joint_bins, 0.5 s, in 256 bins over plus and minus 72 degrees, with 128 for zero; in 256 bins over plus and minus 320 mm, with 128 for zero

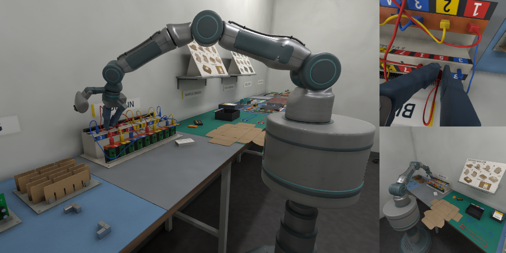R joints -30 64 54 -20 44 53, 768 351 941, 40 -5 -92, 18 98 3, 8. Torso joints 244. Base. Camera -16 880 1177, 53 -80 -27, -83 -55 0

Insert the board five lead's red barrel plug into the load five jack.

128 130 126 128 128 128 0 128 128 128 128
